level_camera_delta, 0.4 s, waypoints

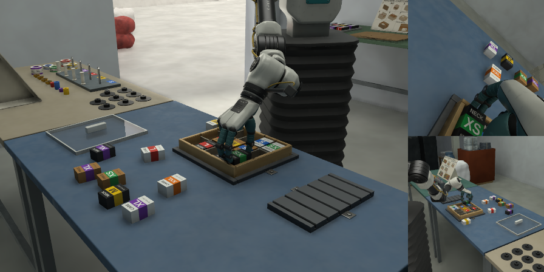R 78 441 966, -1 100 2, -78 0 -62, 55, tips 15 10 125, 23 80 126, 7 80 125, -11 43 56, -22 42 51. Base. Camera 499, -1 38 93, 100 2 0

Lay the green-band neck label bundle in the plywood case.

R499497500500500500502t500498500i500503500m500502500r500500500l500500500 B500500500
